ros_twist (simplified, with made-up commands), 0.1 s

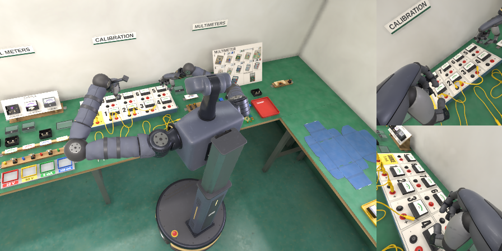R 572 -89 181, -8 32 -94, 90 43 7, 12, tips 17 28 106, 18 66 107, 6 43 74, -10 40 66, -21 39 59. L 470 244 372, -8 -19 -98, -92 38 0, 13, tips 18 -27 107, 17 -67 108, 6 -43 74, -10 -40 66, -22 -39 60. Base. Camera -485 518 1343, 49 -39 -78, -54 -84 8

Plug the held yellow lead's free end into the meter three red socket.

right_twist: {linear: {x: 0.000, y: 0.000, z: 0.000}, angular: {x: 0.00, y: 0.00, z: 0.00}}
right_gripper: {position: 0.013}
right_thumb: {thumb_x: 0.000, thumb_y: 0.000, thumb_z: 0.000}
right_index: {index_x: 0.000, index_y: 0.000, index_z: 0.000}
right_middle: {middle_x: 0.000, middle_y: 0.000, middle_z: 0.000}
right_ring: {ring_x: 0.000, ring_y: 0.000, ring_z: 0.000}
right_little: {little_x: 0.000, little_y: 0.000, little_z: 0.000}
left_twist: {linear: {x: 0.000, y: 0.000, z: 0.000}, angular: {x: 0.00, y: 0.00, z: 0.00}}
left_gripper: {position: 0.013}
left_thumb: {thumb_x: 0.000, thumb_y: 0.000, thumb_z: 0.000}
left_index: {index_x: 0.000, index_y: 0.000, index_z: 0.000}
left_middle: {middle_x: 0.000, middle_y: 0.000, middle_z: 0.000}
left_ring: {ring_x: 0.000, ring_y: 0.000, ring_z: 0.000}
left_little: {little_x: 0.000, little_y: 0.000, little_z: 0.000}
cmd_vel: {linear: {x: 0.000, y: 0.000}, angular: {z: -0.47}}
